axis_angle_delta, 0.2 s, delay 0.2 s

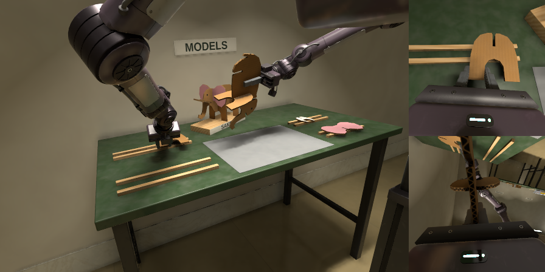R 493 -32 248, -4 99 -14, -95 -9 -30, 6. L 598 278 39, 64 -9 -76, -14 -99 -1, 34. Base. Camera -210 461 363, 86 -38 -35, -43 -90 -7

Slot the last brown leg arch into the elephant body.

right position: 0.0 0.0 0.0; gripper: 0.0
left position: -1.5 -1.2 8.1; rotation: 0.07 -0.23 -0.97 21.6; gripper: 2.1
base: 0.0 0.0 0.0
